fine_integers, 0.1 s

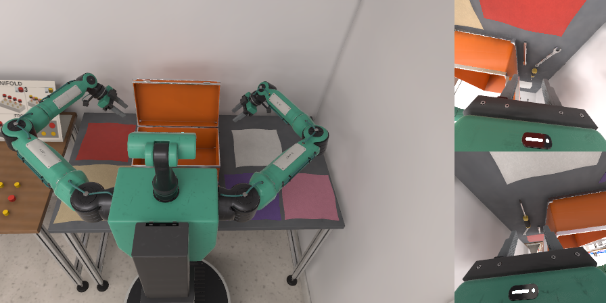R 679 -276 170, 0 64 -77, -100 -2 -2, 56. L 671 260 189, -2 -65 -76, 100 -2 -1, 51. Base. Camera -514 -97 1329, 63 -9 -77, -4 -100 8
67886,-27610,17011,-18390,17935,6502,5626,67127,25978,18943,18243,18050,-6884,5135,0,0,0

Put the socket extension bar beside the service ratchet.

70319,-27346,15446,-17610,17732,6999,5626,68827,25523,17714,17827,17581,-7300,5135,6,-1,0
